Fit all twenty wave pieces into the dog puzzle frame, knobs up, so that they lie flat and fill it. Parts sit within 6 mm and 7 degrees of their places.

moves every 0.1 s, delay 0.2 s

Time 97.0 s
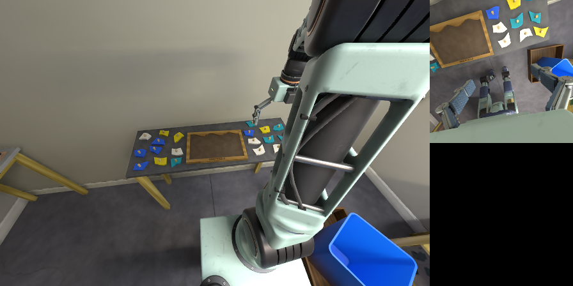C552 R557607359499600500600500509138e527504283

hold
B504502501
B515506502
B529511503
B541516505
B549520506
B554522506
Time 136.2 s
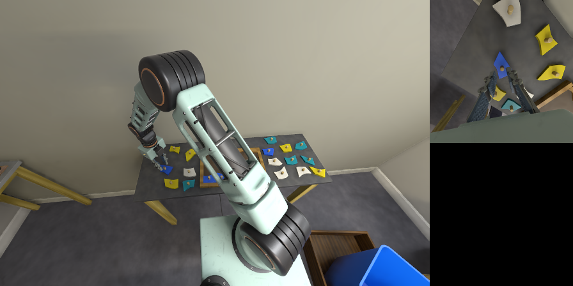C552 R427670347500600500551500586028e478537312

R501513501
R501509500500500500500
hold
hold
R500500500500500500485
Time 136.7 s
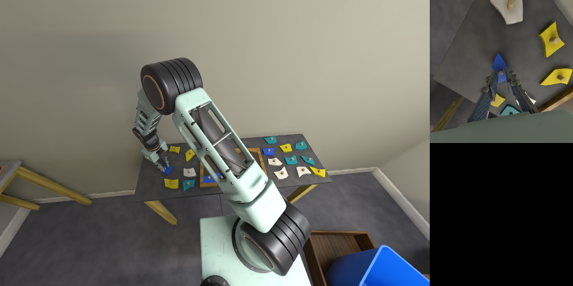C552 R428677347500600500550500586021e476541314

hold
hold
hold
hold
hold
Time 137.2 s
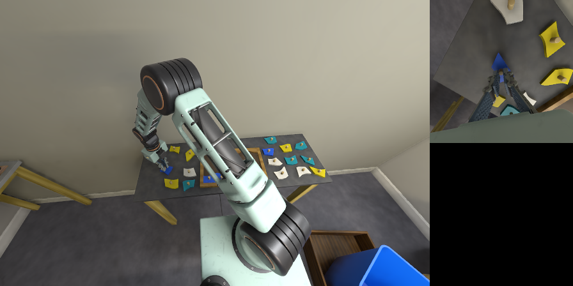C552 R428677347500600500550500586011e476541314

hold
hold
R500492500
R501483500
R510473499500501500500
R521469498500503500500
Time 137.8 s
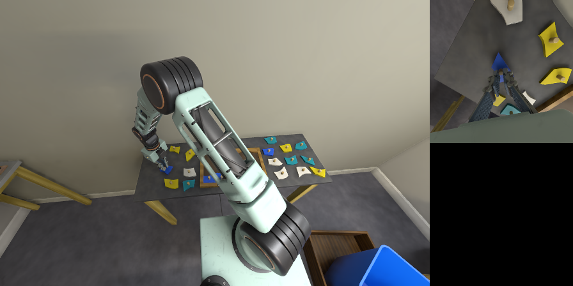C552 R428675347500600500550500586011e477541314

R535471496500510500500
R546477494500519499500
R552484493500530499500
R555489493499541499500
R555493494499548499500
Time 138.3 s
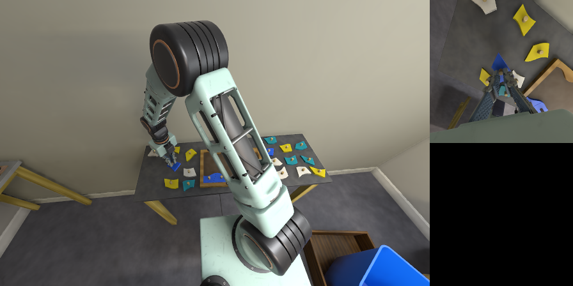C552 R445661345500600501567500574011e487526308

R554495494499550499500
R556497493500552499500
R556498493500551499500
R555499493500551499500
R555500494500552499500
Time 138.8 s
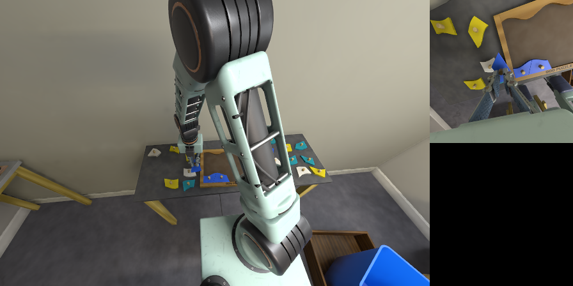C552 R472658341500600500600500501011e498515299

R555501493500552499500
R555501493500551499500
R555502493500551499500
R555504493499551499500
R555506493499547499500
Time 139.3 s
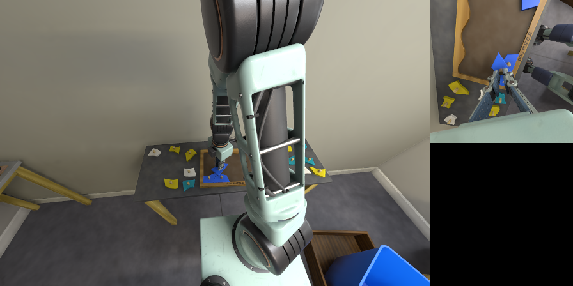C552 R505658337499600500548501412011e506511295

R555508493500541499500
R550513494500530499500
R542517494500519499500
R526518497500509499500
R512517498
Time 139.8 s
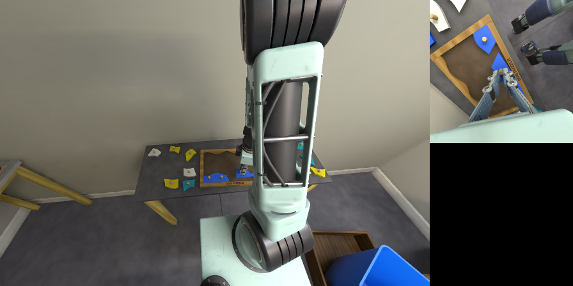C552 R533663334499600500476500403011e516512301

R503512500
R500507500
R500502500500500500500
hold
hold
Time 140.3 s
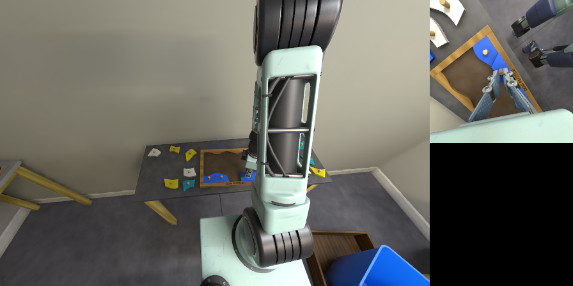C552 R539669333500600500471500404011e522516310

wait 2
R498501502
R496501504
R497503504
R498504502
R499505501
R500505500
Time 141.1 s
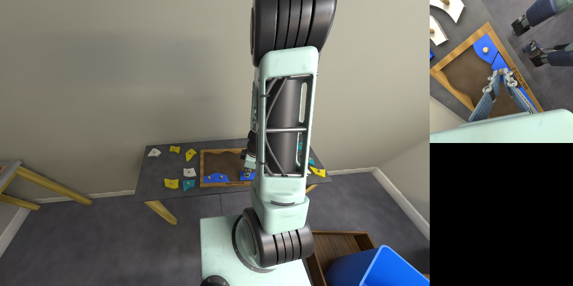C552 R538670334500600500471500404011e521517311

R501506499
R502506499
R502505499
R501504499
hold
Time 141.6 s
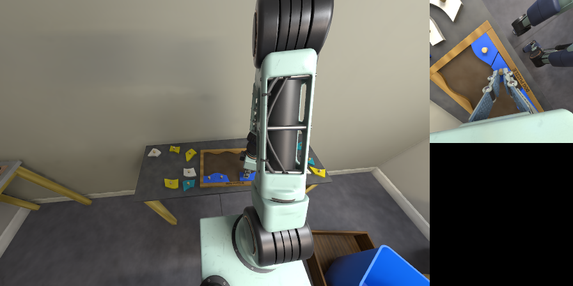C552 R538673334500600500471500404011e523519314

R501501500
hold
hold
R500501500500500500510
hold
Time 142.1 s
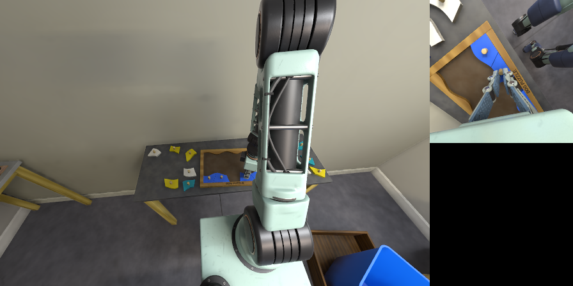C552 R538674334500600500471500404011e524519314

R500501500
hold
R500496500500500500507
R500489500
R502483502
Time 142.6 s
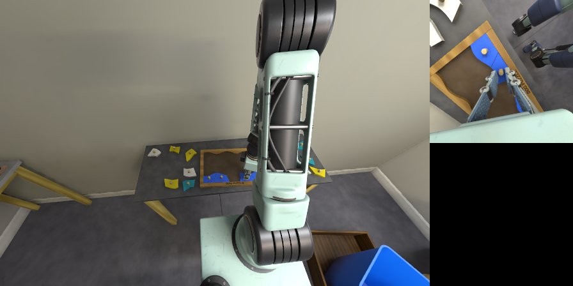C552 R538674334500600500471500404021e525520315

R507480506500499500500
R515481516500497500500
R525486527499495500500e497502503
R532492535499494500500
R535496537500493500500
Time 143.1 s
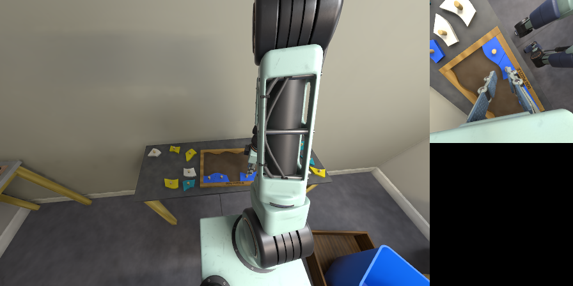C552 R541666337500600500473500404028e521515308

R537498538500492500500
R535500538500492500500
R535502538501492499500
R536503538501492499500
R534505535501492500500
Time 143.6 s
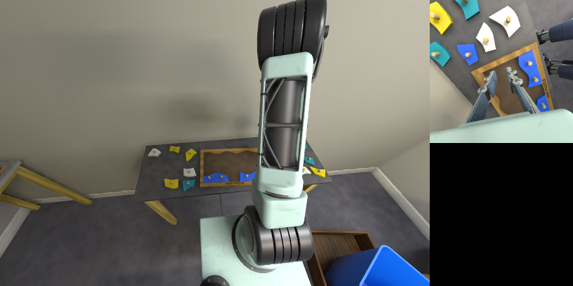C552 R560663357499600499487499401028e527522318

R530508533501492500500
R522511525501493500500
R514511515501494500500
R506509507501496500500
R502506503501498499500
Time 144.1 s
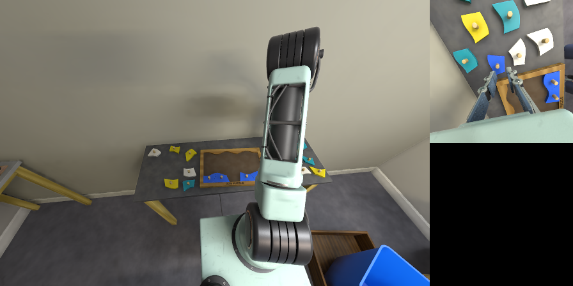C552 R578667375500600499503499400028e537534328

R500504500
hold
hold
hold
hold
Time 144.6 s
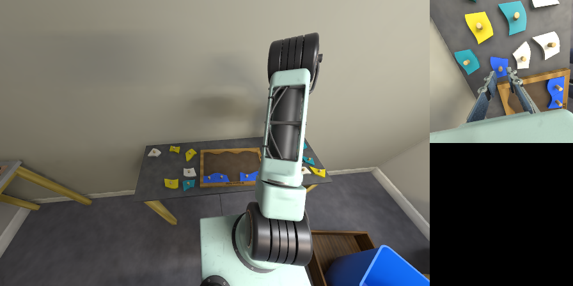C552 R579669376500600500506500400028e538537330

hold
R500504501
R500509502
R500513502
R500513501500500500493
R500511500
R500508500
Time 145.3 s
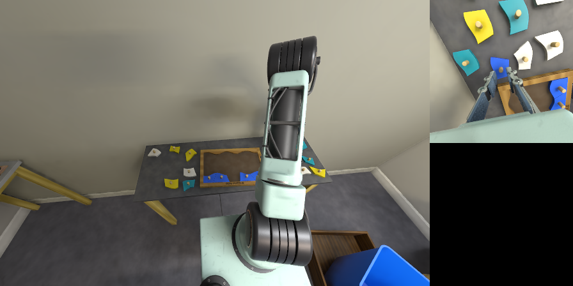C552 R579673377500600500506500400028e539539332

R500504500
hold
hold
R500500500500500500486
hold
hold
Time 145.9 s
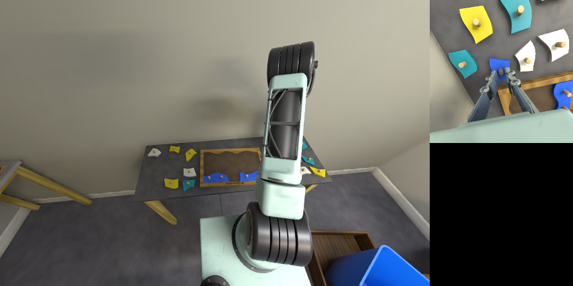C552 R579676377500600500506500400021e540541333

hold
hold
hold
R500500500500500500496
hold
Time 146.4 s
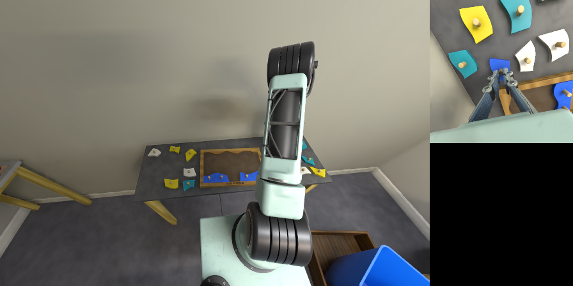C552 R579676377500600500506500400011e540541333

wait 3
R500492500
R499484500
R493474495
R486469489500499500500
R475471480500498500500
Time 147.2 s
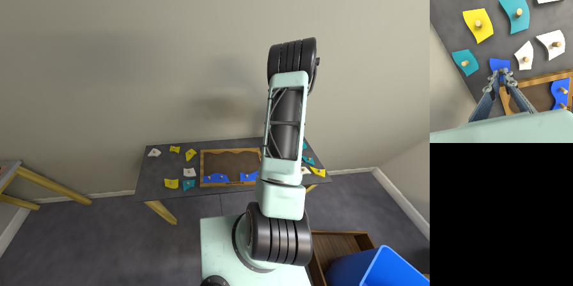C552 R578672377500600500505500400011e539539332

R465477472499496500500
R459486468499495500500
R457492467499494500500
R457496467499494501500
R457498467499494501500
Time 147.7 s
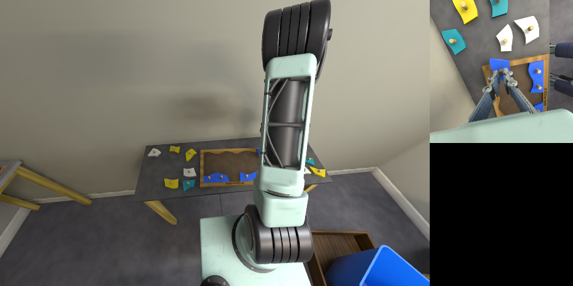C552 R561660363501600501512500401011e529523319

R457500466499494501500
R457501466499493500500
R457504467500494500500
R459506468500495501500
R463511471499496501500
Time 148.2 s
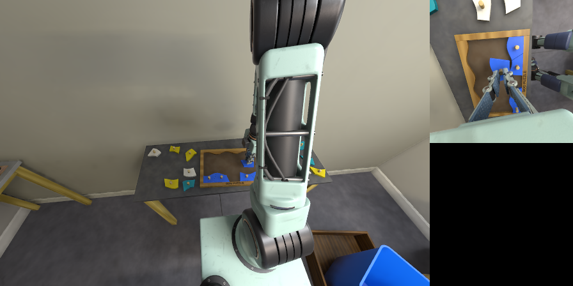C552 R538659345501600500524500403011e520514306

R470515476499497500500
R481517486
R492516494500499501500
R498511499
R500506500
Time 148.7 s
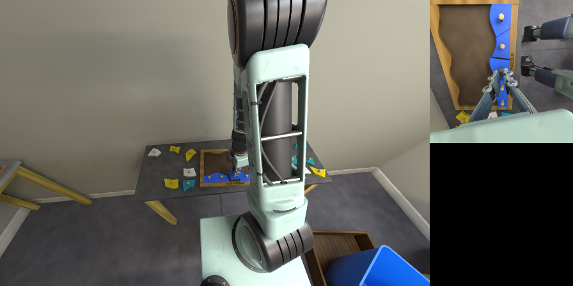C552 R522667333501600500529499404011e513514304

hold
hold
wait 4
R500503500
R500505501
R501506501
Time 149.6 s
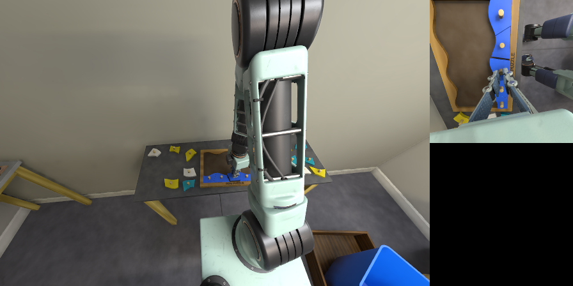C552 R522669333500600500529500404011e515516307

R501505500
R500506499
R500506498
R501505499
R501504499
